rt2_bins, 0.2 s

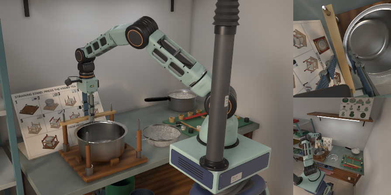R 587 241 1017, 2 -1 -100, -100 -1 -2, 39. Base. Camera -656 798 1551, 77 -55 -32, -58 -82 1

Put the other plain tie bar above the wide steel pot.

0 128 128 132 128 128 128 183 128 128 128
